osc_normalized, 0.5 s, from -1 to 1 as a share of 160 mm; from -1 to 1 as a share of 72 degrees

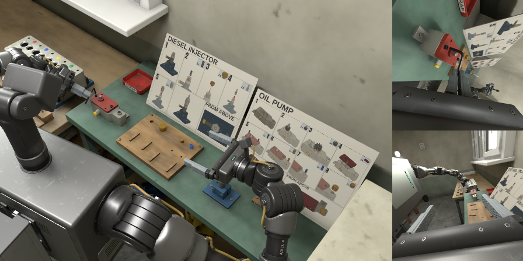R 382 -234 295, 11 99 -7, 99 -11 2, 110. L 547 346 109, 22 -85 -47, 14 -45 88, 4. Camera -276 -589 1191, 59 33 -74, 48 -88 -1

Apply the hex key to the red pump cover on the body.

[0.000, 0.000, 0.000, 0.000, 0.000, 0.000, -1.00, -0.007, 0.013, -0.041, 0.000, 0.000, -0.015, 1.00]
